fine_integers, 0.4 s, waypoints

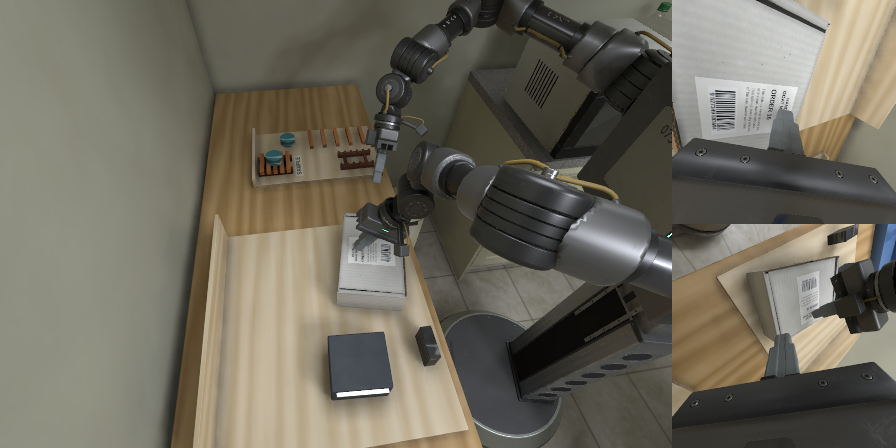R 582 -189 1079, 11 62 -78, -9 79 61, 0. L 612 -27 1012, 47 1 -88, 88 2 47, 0. Base. Camera 634 435 1680, 5 -61 -79, -100 -9 1
58155,-18886,107895,-803,28401,9814,0,61231,-2678,101179,19296,19676,4897,0,0,0,0

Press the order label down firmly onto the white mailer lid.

58254,-18879,107831,-816,28393,9820,0,62445,-2769,99779,19276,19661,4886,0,-12,0,2
